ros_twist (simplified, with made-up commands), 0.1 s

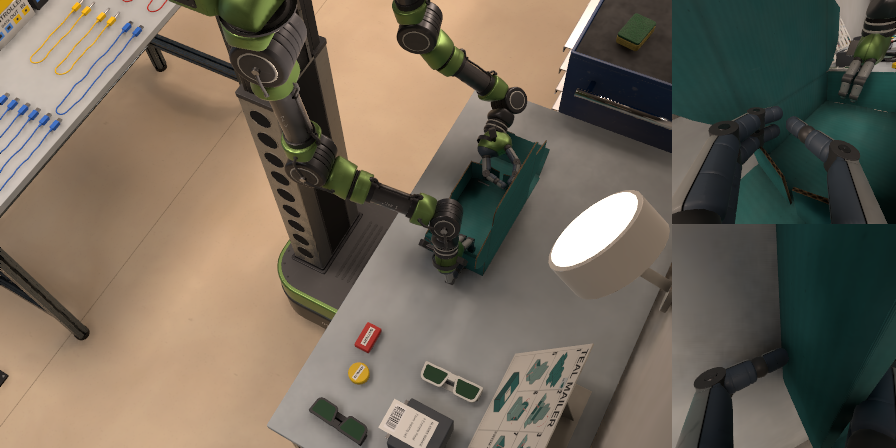R 456 -134 10, 16 36 -92, -5 93 35, 13, tips 0 -4 128, 12 26 130, -12 26 130. L 465 98 85, 66 -74 -12, -75 -62 -25, 4, tips 0 11 145, 12 -10 146, -12 -11 147. Base. Camera 821 -953 1832, -34 37 -86, 85 51 -12

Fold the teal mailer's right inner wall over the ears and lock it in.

right_twist: {linear: {x: -0.006, y: -0.009, z: 0.008}, angular: {x: -0.56, y: 0.12, z: -0.12}}
right_gripper: {position: 0.010}
right_thumb: {thumb_x: 0.000, thumb_y: 0.013, thumb_z: -0.010}
right_index: {index_x: 0.000, index_y: 0.000, index_z: 0.000}
right_middle: {middle_x: 0.000, middle_y: 0.000, middle_z: 0.000}
left_twist: {linear: {x: 0.000, y: 0.000, z: 0.000}, angular: {x: 0.00, y: 0.00, z: 0.00}}
left_gripper: {position: 0.004}
left_thumb: {thumb_x: 0.000, thumb_y: 0.000, thumb_z: 0.000}
left_index: {index_x: 0.000, index_y: 0.000, index_z: 0.000}
left_middle: {middle_x: 0.000, middle_y: 0.000, middle_z: 0.000}
cmd_vel: {linear: {x: 0.000, y: 0.000}, angular: {z: 0.00}}
